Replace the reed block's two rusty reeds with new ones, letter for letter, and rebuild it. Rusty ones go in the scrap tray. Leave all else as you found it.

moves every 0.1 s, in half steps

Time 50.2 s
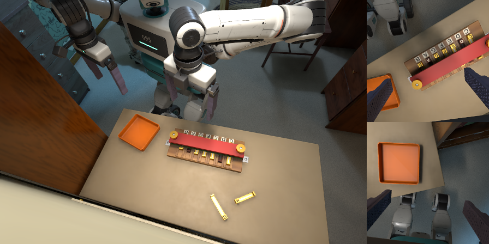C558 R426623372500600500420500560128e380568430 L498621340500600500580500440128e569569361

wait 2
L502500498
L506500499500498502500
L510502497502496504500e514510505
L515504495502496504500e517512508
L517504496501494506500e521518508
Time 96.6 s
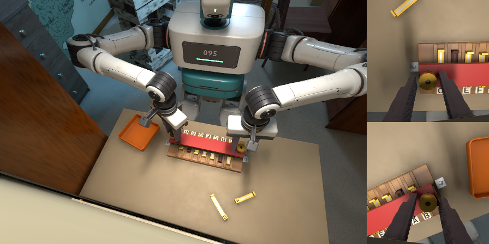C558 R480655333500600500441500581040e418587375 L540655317501600500403501525040e613585334

R500500500500610500500 L500500500500608500500
R500500500500610500500e505478507 L500502500500608500500e503514495
R500500500500608500500 L500502500500610500500
R500500500498608500500 L500500500500610500500
R500500500498610500500e507474509 L500500500502610500500e501512496
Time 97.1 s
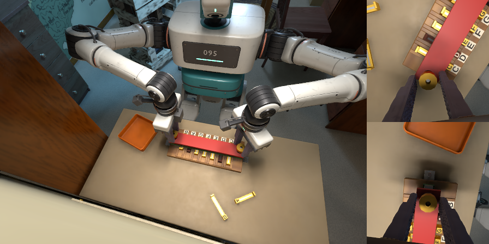C558 R480655333500600500540500592040e419582377 L540655317500600499472501596040e613590332

R500500500500610500500 L500500500502608500500
R500500500500608500500 L500500500500608500500
R500500500500608500500e511474508 L500500500500610500500
R500500500500610500500 L500500500500610500500
R500500500500610500500 L500500500500608500500e502510498
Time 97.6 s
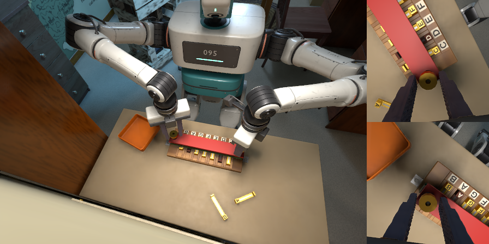C558 R480655333500600500599500511040e422575379 L540655317500600500569500572040e613594331

R500500500500608500500 L500502500500608500500
R500498500500608500500e518468511 L500500500500610500500
R500500500500610500500 L500500500500610500500
R500500500500610500500 L500500500500608500500
R500500500500608500500 L500502500500608500500e498506498
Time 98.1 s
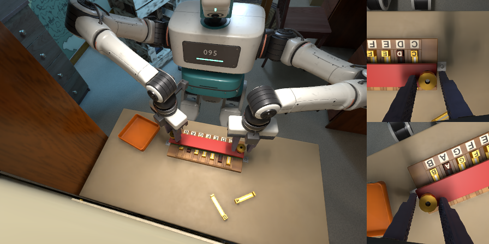C558 R480655333500600500560500420040e427567382 L540655317500600500597500478040e614598330

R500500500500608502500 L500500500500610500500
R500500500500608500500 L500500502500610500500
R502500500500608500500e533466515 L500500500500608500500
R500500502500584500500 L500500500500584498500
R500500500500540500500 L500500500500540498500
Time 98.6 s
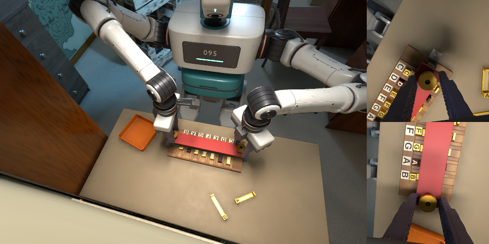C558 R480655333500600500469500405040e434559385 L540655317500600500537500407040e613600329

R500500500500510500500 L500500500500510500500
R500500500
L500500500
R500500500500498500460 L500500500500500500460
hold
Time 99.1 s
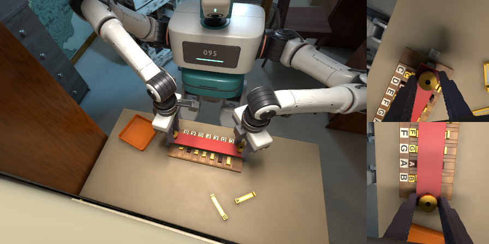C558 R480655333500600500465500406040e435559385 L540655317500600500533500405040e613601329

L500500500
hold
hold
hold
hold
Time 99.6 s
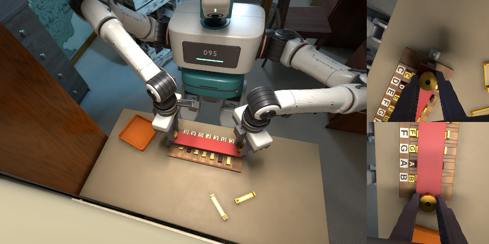C558 R480655333500600500465500406030e435559385 L540655317500600501533501405030e613601329

hold
R500500500500476500500 L500500500500474500500
R500500500500432500500 L500500500500430500500
R500500500500402500500 L500500500500402500500e501484504
R500500500500392500500 L500500498500392500500
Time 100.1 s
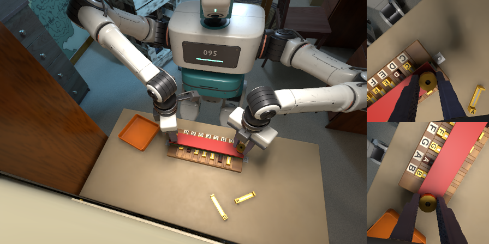C558 R480655333500600500519500402030e431562384 L540655317500600500577501436030e613599330

R500498500500390500500 L500498498500390500500
R500498500500392500500 L500498498500390500500
R500498500500392500500 L500498498500390500500e501484504
R500498500500390500500 L500498498500392500500
R500498500500390500500e485524492 L500498498500392500500
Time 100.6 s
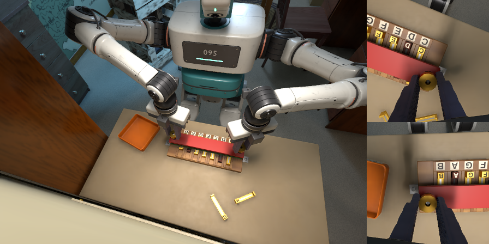C558 R480655333500600500594500467030e424571380 L540655317499600500594500534030e614596331

R500498500500392500500 L502498498500390500500
R500498500500392500500 L502498498500390500500e497482505
R500498500500390500500 L502498498500390498500
R500498500500390500500 L502498498500390500500
R500498500500392500500e491520495 L502498500500390500500
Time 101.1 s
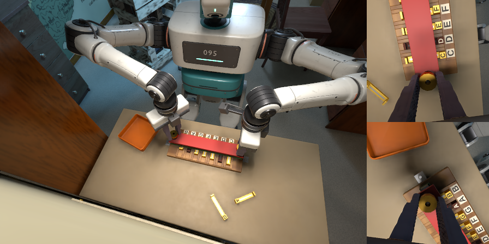C558 R480655333500600500577500564030e420579378 L540655317500600500518500598030e614592332

R500498500500392500500 L502498500500390500500
R500498500500390500500 L502498500500392500500e497480507
R500498500500390500500 L502498500500392500500
R500498500500390500500 L502498500500390500500
R500496500500392500500e495516495 L502496500500390500500
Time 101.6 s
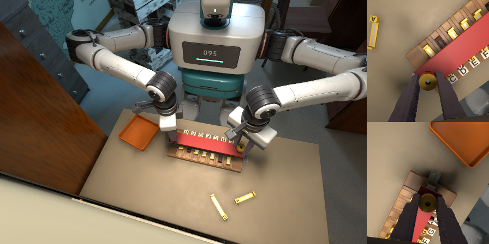C558 R480655333500600500484500599030e418585376 L540655317500600500424500565030e613588333

R500496500500392500500 L502496500500390500500
R500496500500390500500 L502496500500390500500e497478509
R500496500500390500500 L502496500500392500500
R500496500500390500500e497512496 L500496500500392500500
R500496500500390500500 L500496500500390500500
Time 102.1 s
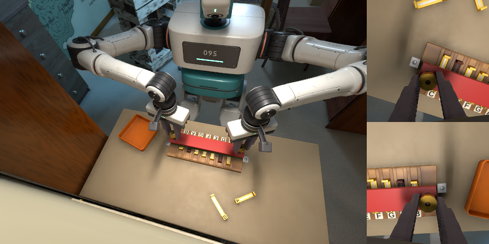C558 R480655333500600500407500536030e417590374 L540655317500600500405500468030e612583335

R500496500500392500500 L500496500500390500500
R500500502502392500500 L500498502500392500500e496476511
R500502500500390500500 L500500500500392500500
R500500500500390500500 L500500500500390500500
R500500502500416500500e503506495 L500500500500414500500
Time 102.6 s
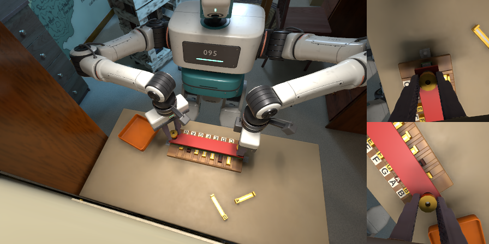C558 R480655333501600501420501440030e417596373 L540655317500600500478500403030e611578337

R500500500500460502500 L500498500500460500500
L500498500
hold
hold
R500486500 L500486500
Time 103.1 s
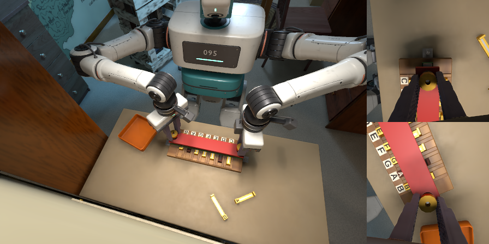C558 R480654333500600501426500432030e417595372 L540654317500600500487500401030e611577338

R496474499500502498500 L502474498500502500500
R475472494500516498500 L515472481500516500500
R449480486500530500500 L529480463500530500500
R432504480500536500500 L539508450500536500500
R428532479500538502500 L540540445500538500500
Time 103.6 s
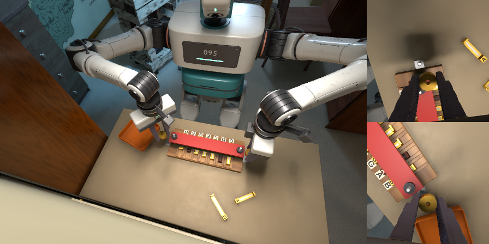C558 R468651330501600500413501450030e412594377 L547652308500600501465500406030e615579338

R443558484500538502500 L535560452500538500500
R460570488500538500500 L527568464500536498500
R475570494498536500500 L517566477498536498500e505526491
R487562496498536500500 L508560489498538500500e503520493
R494552499500536500500 L505550495498538500500
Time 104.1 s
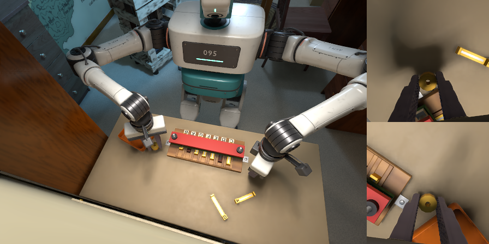C558 R460669327500600500401500484030e407603380 L552669301500600500434500425030e617588335

R498544500500534500500e500512498 L503542495500534500500
R500538500500522500500e498508500 L500536498500520500500
R502528500 L500528500
R500514500 L500514502
L500504500500500502500
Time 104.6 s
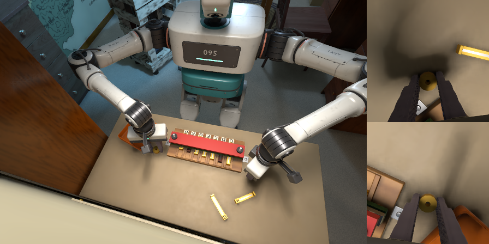C558 R460677327500600500400500497030e406605380 L552677301500600500425500434030e617592334

R500500500
L500498500500500500500
R500500500500500500511 L500500500500500500512
hold
hold
hold
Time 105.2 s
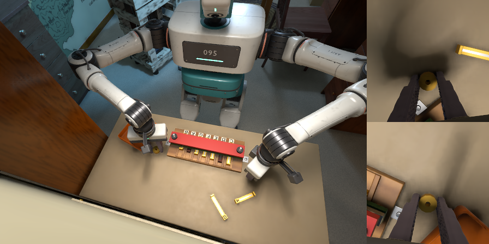C558 R460677327500600500400500497041e406605380 L552677300500600500425500434041e617592334

hold
hold
R500496500 L500496500
R500478500 L500478500
R500454500500502500500 L498456502500502500500
R506430501500516500500 L493440509500516500500
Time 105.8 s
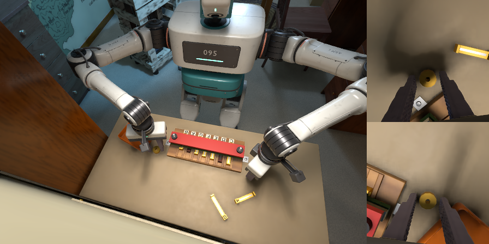C558 R460672327501600500400501498041e407603381 L552672301500600500425500434042e618590335

R515414504500530500500 L487432520500530498500
R530408510500536500500 L477434532500536498500
R547416515500538500500e528448488 L468438541500538500500
R564438519502538500500 L467448546502538500500
R572466521502536500500 L467462546502538500500
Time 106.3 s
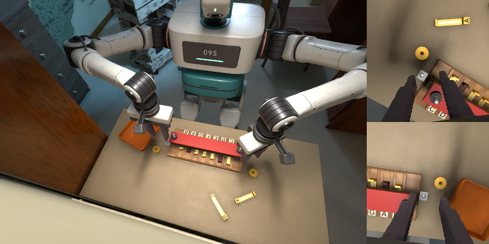C558 R470650330500600500405501530041e412591378 L545655310500600500407500462042e615583336

R561504517500536500500 L468482539500536500500
R544534511500534500500 L475502534500534500500
R521544507500522500500 L485520521502520500500
R507540503 L495532507502506500500
R500528500 L500530500e502506498
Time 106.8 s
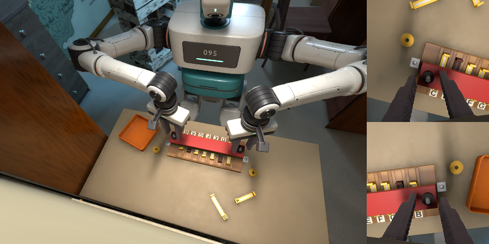C558 R480656333500600500414500552041e417592374 L540656317501600500401501485042e612583335

R500518498 L500520498500500502500
R500510500 L500508500
hold
hold
hold
R500500500500500500460 L500500500500500500460
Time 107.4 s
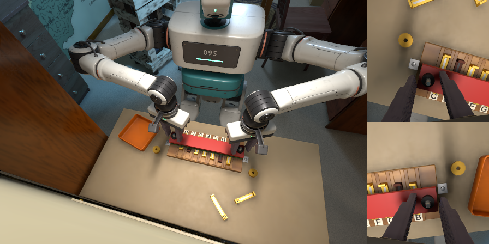C558 R480659333500600500414500551041e417593373 L540659317500600500401500485042e613584335

L500500500500500500460
L500500500500500500460
L500500500500500500462
hold
hold
R500494500 L500496500
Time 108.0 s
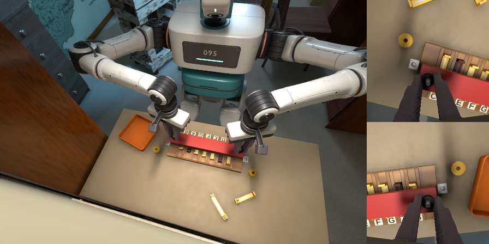C558 R480659333500600500414500551021e417593373 L540659317500600500401500485021e613584335

R500486500 L500486500
R500474500 L500474500
R500462500 L500462500
R482464489502510500500e498480510 L517460505500508500500
R453480469502524500500 L547468517500522500500
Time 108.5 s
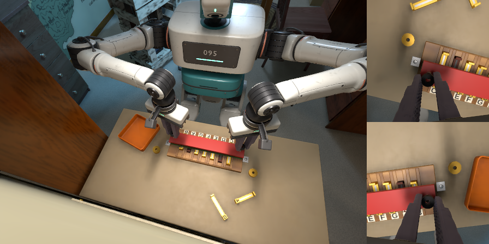C558 R479651332500600500416500554021e417590375 L541651317500600500401500487021e614582336

R430504454500534500500 L569492526500534500500
R421526449500538500500 L573520529500538498500
R421544449498538500500 L562548525502538498500
R428554452498536502500 L545566519502536498500e543536518
R437558459500536502500 L530570512500536500500e528532512
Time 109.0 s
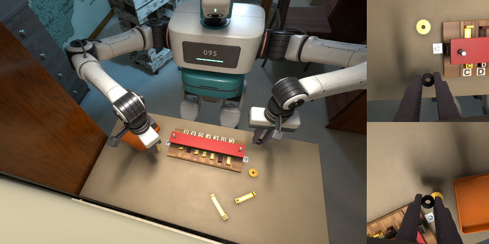C558 R459659319501600500439500579021e411595378 L558659324500600500402500521021e630590344

R448558467498538500500 L517566507500538500500
R464556475498538500500 L509558503500538500500
R479552485498536500500 L504550501500536500500
R491544493498528500500 L502542500500528500500
R498534498 L500532500
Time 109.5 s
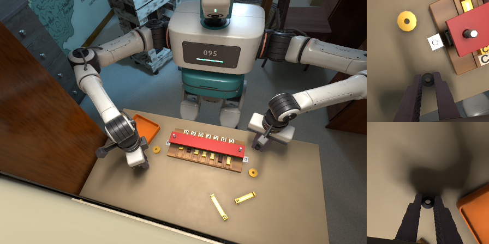C558 R450674313501600500468500595021e410602377 L561674325500600500415500552021e633597343

R500522500500502500500 L500520500
L500508500
hold
R500500500
R500500500 L500500500
R500500500500500500539 L500500500500500500539
hold
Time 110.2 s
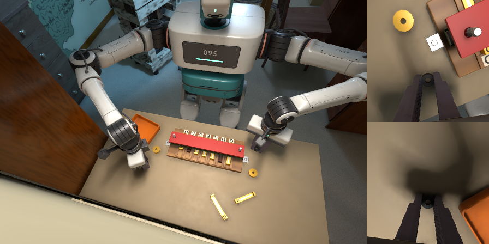C558 R450677313501600500469501595021e410603377 L561677325500600500415500553021e633598343

hold
hold
hold
hold
R500492500 L500492500
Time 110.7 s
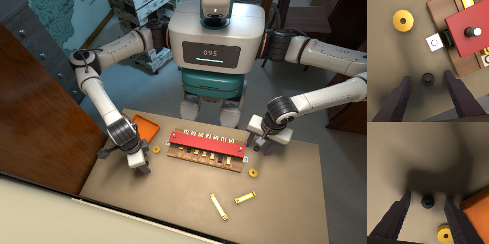C558 R450677313501600500469501595060e410603377 L561677325500600500415500553060e633598343

R500476500 L500476500
R502464502500504500500 L500468500500508500500
R507462505500510500500e504474501 L498468498500524500500
R513462508500516500500 L493470497500534500500
R520460513500518500500 L489468496500538500500
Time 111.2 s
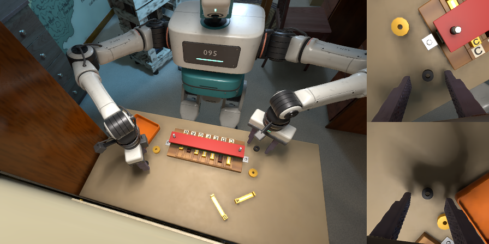C558 R451668314501600499476501597060e410598378 L560669325500600500424500565060e633596344

R527460516500516500500 L485468494500538500500
R531462519502516500500 L481466493500536500500e483478493
R534466521502516500500 L479468493500536500500
R534468523500516500500 L476470491500536500500
R536470525500516500500 L474472490500536500500
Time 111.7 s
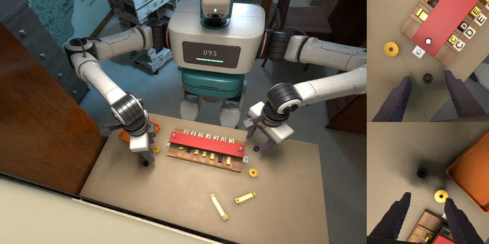C558 R460658320500600500492501600060e412593378 L555660323500600500452500588060e628591341

R538472524500516500500 L474474488500536500500
R538474524500516500500 L472476488500536500500
R540476526500516500500 L472478490500536500500
R540480526502518500500 L472480490500538500500
R538484526502518500500 L472482488500538500500
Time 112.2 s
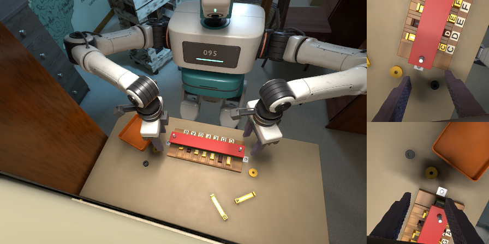C558 R471651327500600499508501600060e415588377 L547654320500600500486500599060e621589337

R538490524500516500500 L472486488500536500500
R536496523500516500500 L474490490500536500500e474490490
R531506519500516498500 L476498491500536500500
R523518515500516498500 L481508493500536500500
R513532508502512500500 L487524494500528500500
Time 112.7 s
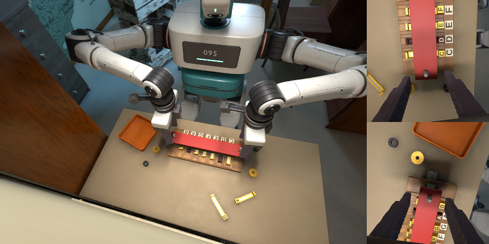C558 R480651333500600499524501597060e418585376 L541652317500600500521500598060e614588333

R507544503502506500500e501510494 L493540497
R502544500 L498544500
R498534500 L500532500
R498520502 L500520500
hold
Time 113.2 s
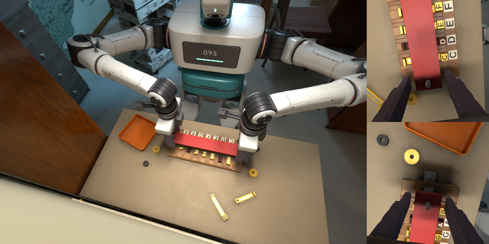C558 R480661333500600500526500596060e418588375 L540661317500600500526500597060e613592332

hold
R500500498
hold
R500500500500500500460 L500500500500502500460
R500500500500500500460 L500500500500502500460
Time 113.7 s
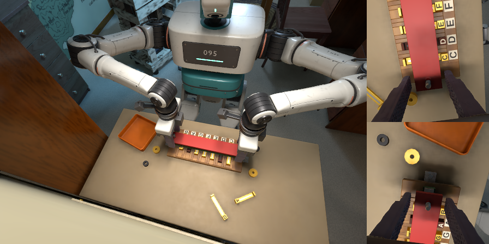C558 R480661333500600500526500596060e418589375 L540661317500600500526500596060e613592332

R500500500500500500460 L500500500500500500460
hold
R500500500500500500460 L500500500500500500460
R500500500500500500490 L500500500500500500490
R500492500500500500490 L500492500500500500490
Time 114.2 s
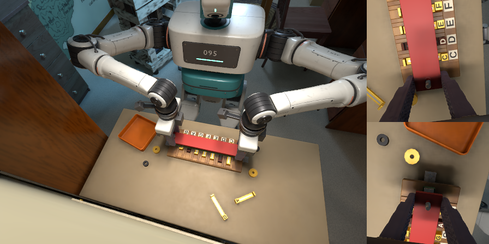C558 R480661333500600500526500596046e418589375 L540661317500600500526500596045e613592332

R500480500500500500490 L500480500500500500490
R500466500 L500466500
R500452500 L500452500
R492450485 L492450485
R478460459 L478460459
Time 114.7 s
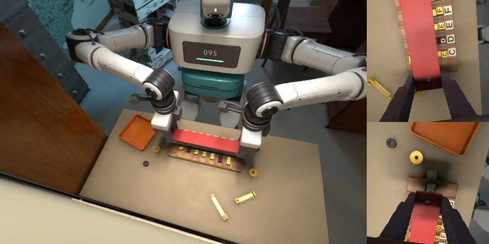C558 R479650331500600500526500596046e418585376 L539650314500600500526500596045e612588332

R466488438 L466488438e455490485
R461524429 L461522429
R463550431 L463550433
R467566440 L467566440498500502500
R475570453 L475570453
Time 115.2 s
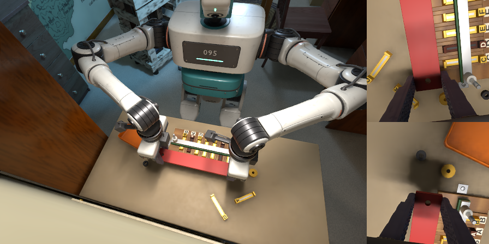C558 R469660313501600501526499597046e420591371 L529660297501600501526499596045e599591327

R481568467 L481568467
R487560480 L487562480
R492554489e499520496 L492554489
R497544496498500500500e501512496 L497542496
R500532498 L500532498
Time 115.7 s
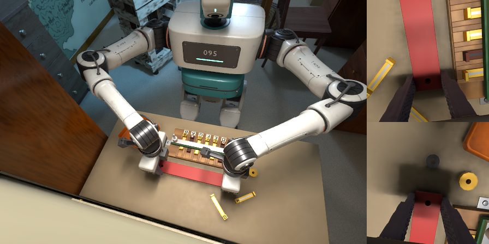C558 R467675309500600500526500597046e421599368 L527675293500600500526500597045e594599324

R500520500 L500520500
R500510500 L500510500
hold
hold
R500500500500500500512 L500500502500500500512
hold
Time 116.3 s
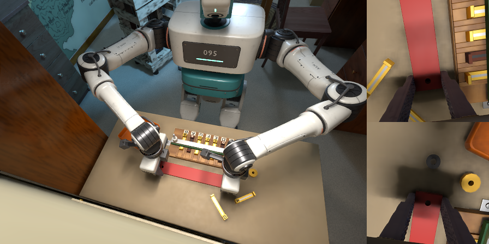C558 R467677309500600500526500597046e421600368 L527677293500600500526500597047e595601324

hold
hold
R502498502 L502496500
R502484500 L502482500
R500464500 L500464500
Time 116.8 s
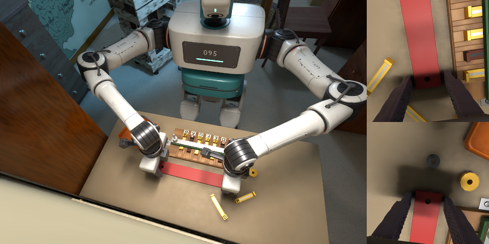C558 R467674309500600500526500597058e421599368 L527674293500600500526500596057e595600324

R503438506 L501438504e503468508
R506418513 L506418513e510456513
R517410530 L517412530e523456517
R526416549 L528418548e538462521
R536434565 L536434565e550468525
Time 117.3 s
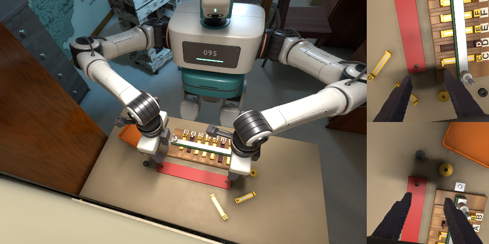C558 R472653317500600499526501597058e420589372 L531653301500600499526501596057e600590328

R542456576 L542456576e557474528
R542492576 L542492576502500500500
R536524565 L537524567
R522548539 L522548539
R508558513 L508560513
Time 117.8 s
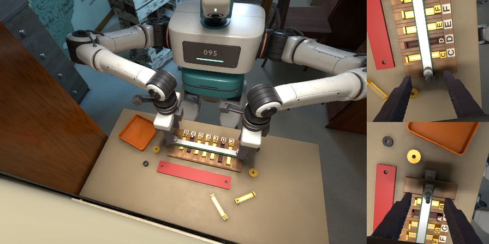C558 R480656333500600499526501597058e418586375 L540656317500600499526501596057e614589333

R500554500 L500556500
R500544500 L500544498
R500532500 L500530500
R500520498 L500520500
R498510500 L500510500
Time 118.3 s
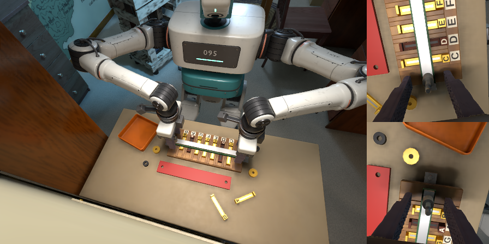C558 R480666333500600500526500597058e417591374 L540666317500600500526500596057e614594331

hold
R500500500
hold
R500500500500500500460 L500500500500500500460
R500500500500500500460 L500500500500500500460
R500500500500500500460 L500500500500500500460
hold
R500500500500500500460 L500500500500500500464
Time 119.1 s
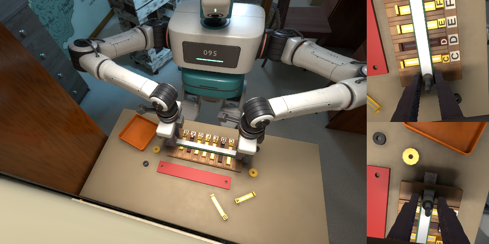C558 R480666333500600500526500597023e417591374 L540666317500600500526500596018e614594331

R500500500500500500477
hold
hold
R500498500 L500498500
R500488500 L500490500
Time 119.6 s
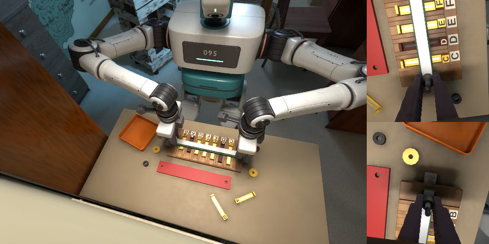C558 R480665333500600500526500597018e417591374 L540665317500600500526500596017e614594331

R500476500 L500476500
R500462500e503476508 L500462500
R500450500 L500450500
R500444500 L500446500
R497448496 L504450497e500474510
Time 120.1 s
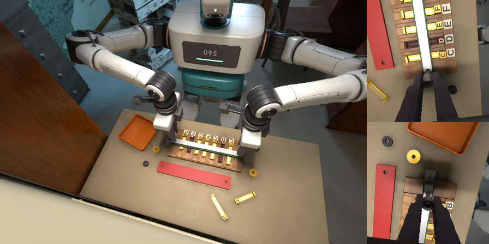C558 R480653333500600499526500597018e418586376 L540653317500600500526500596017e614590333

R478460473 L525472494
R456474448 L549496486
R443500434 L558518483
R440522428 L556532485
R441538430 L549540486
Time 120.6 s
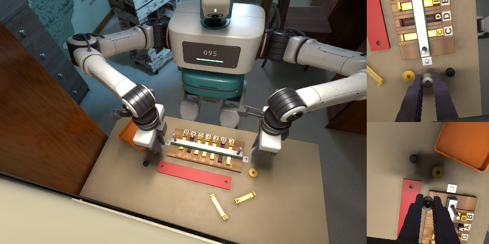C558 R467652318501600501526499596018e418588375 L553656313500600500526500596017e623592337

R443544432 L543544487
R446550436e507526483 L535546491
R450554441e509528482 L525546494
R458554450e509530482 L517544495
R468554460e510528484 L512540496
